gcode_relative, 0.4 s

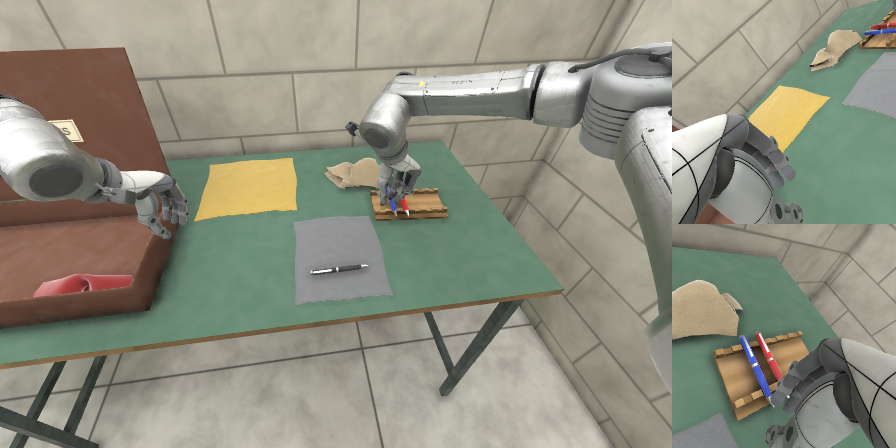R 692 -208 915, -6 16 -98, 50 -85 -17, 20, tips 16 32 134, 26 68 136, 7 69 136, -11 43 71. L 586 257 975, 0 0 -100, -95 32 0, 25, tips 15 -30 135, 25 -71 135, 7 -71 135, -11 -72 131. Base. Camera 135 -9 1373, 72 -9 -69, -12 -99 0

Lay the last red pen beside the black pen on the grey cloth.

T1 G91 G1 X31.8 Y-27.9 Z3.1 A1.4 B1.4 C-14.9 S20.0
T2 G91 G1 X0.0 Y0.0 Z0.0 A0.0 B0.0 C0.0 S24.6
